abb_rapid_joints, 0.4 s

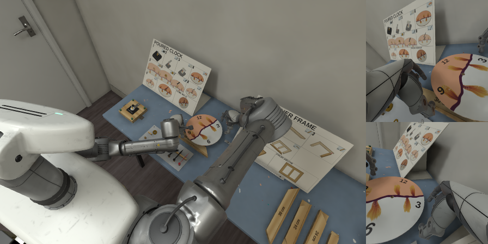R joints 90 33 -136 62 -153 -21 -69, 718 -171 58, -15 22 -96, 83 56 -1, 42, tips 12 11 130, 16 91 132, 6 47 80, -11 44 72. L joints 26 9 -52 98 -12 -93 96, 597 13 57, 14 -21 -97, -83 -55 0, 42, tips 13 -11 130, 16 -91 132, 7 -47 80, -11 -44 71. Torso joints 871. Base. Camera 65 -276 1004, 50 27 -82, 47 -88 -1
T_ROB_R: MoveAbsJ [90.1,33.1,-136.0,61.6,-153.0,-20.6,-69.5], vmax, fine, tool0;
T_ROB_R: g_MoveTo 42.1;
T_ROB_R: Set_thumb [12.4,10.6,130.5];
T_ROB_R: Set_index [16.3,91.2,131.9];
T_ROB_R: Set_middle [6.3,46.7,80.5];
T_ROB_R: Set_ring [-11.0,43.6,71.7];
T_ROB_L: MoveAbsJ [25.7,9.3,-52.1,97.5,-12.2,-92.5,95.5], vmax, fine, tool0;
T_ROB_L: g_MoveTo 41.8;
T_ROB_L: Set_thumb [12.5,-11.3,130.1];
T_ROB_L: Set_index [16.1,-91.3,131.7];
T_ROB_L: Set_middle [7.2,-47.4,79.8];
T_ROB_L: Set_ring [-11.0,-43.7,71.1];
Set_torso [871.2];
Set_base [0.0,0.0,0.0];

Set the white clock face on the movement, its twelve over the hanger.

T_ROB_R: MoveAbsJ [89.2,32.8,-134.2,63.5,-152.1,-17.0,-71.8], vmax, fine, tool0;
T_ROB_R: g_MoveTo 42.8;
T_ROB_R: Set_thumb [12.2,10.5,130.4];
T_ROB_R: Set_index [16.2,90.9,131.1];
T_ROB_R: Set_middle [6.3,46.6,80.5];
T_ROB_R: Set_ring [-11.0,43.6,71.8];
T_ROB_L: MoveAbsJ [27.4,7.8,-53.2,93.0,-11.9,-90.4,97.4], vmax, fine, tool0;
T_ROB_L: g_MoveTo 42.3;
T_ROB_L: Set_thumb [12.1,-10.8,129.3];
T_ROB_L: Set_index [16.2,-91.2,131.1];
T_ROB_L: Set_middle [7.2,-47.4,79.9];
T_ROB_L: Set_ring [-11.0,-43.8,70.4];
Set_torso [870.2];
Set_base [0.1,0.2,0.0];
